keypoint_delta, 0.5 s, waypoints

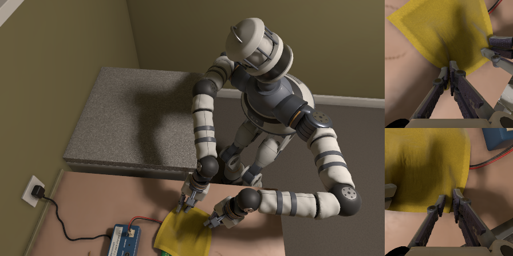R -23 954 335, -34 91 -24, -90 -23 38, 18. L 76 953 278, -41 91 -2, -54 -23 81, 3. Camera 937, 1 81 59, 100 -1 0

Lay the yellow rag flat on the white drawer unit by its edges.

R504504496488497506512504496 L496504502503501496498499503
